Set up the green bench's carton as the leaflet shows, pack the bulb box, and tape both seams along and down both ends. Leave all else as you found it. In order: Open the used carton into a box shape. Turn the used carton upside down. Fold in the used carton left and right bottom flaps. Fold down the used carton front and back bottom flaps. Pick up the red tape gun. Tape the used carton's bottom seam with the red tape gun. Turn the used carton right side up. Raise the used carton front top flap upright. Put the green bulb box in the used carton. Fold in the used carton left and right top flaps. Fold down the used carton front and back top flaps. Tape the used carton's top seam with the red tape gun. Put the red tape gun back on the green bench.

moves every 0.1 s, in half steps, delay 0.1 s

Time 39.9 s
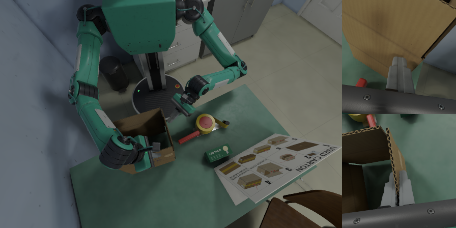C566 R485660273545588513529500404003e404641334 L500673315438557446434500575000e595680403

hold
hold
hold
R497498503499500498540 L498498501500500500540
R499498503499500498540 L499498503500500500540
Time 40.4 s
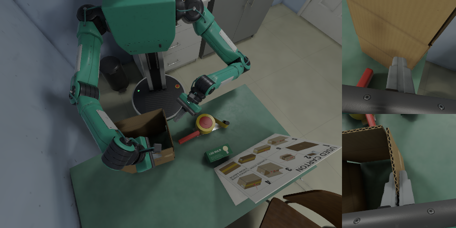C566 R485661273544589513529500404003e404641334 L502674315438557446434500575000e596680405

R499498503499500498540 L499498503500500500540
R497498503500500500540 L498498501500500500540
R497498503500500500540 L498498501500500500540
R499498503500500500540 L497498503500500500540
R499498503500500500538 L497498503500500500529
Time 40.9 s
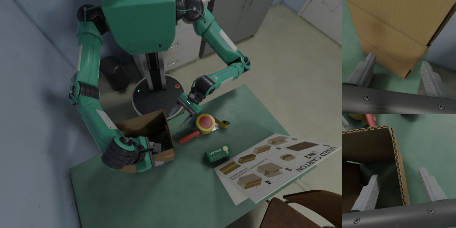C566 R485661273545588513529500404091e404641334 L502674315438557446434500575101e596680405

hold
hold
hold
R494492502 L496490501500502500500
R478460497 L487456498498512501500
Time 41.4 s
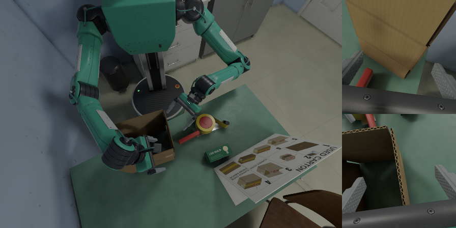C566 R484660273545589514530500404110e404641334 L501673315437557447436500576110e596680404

R460424492 L475420496497524503500
R451406491501500497500 L469404496497530503500
R451408493503500495500 L469408496499528503500
R449412494503500489500 L480442498499518503500
R441422492505500484500e477472501 L492478503
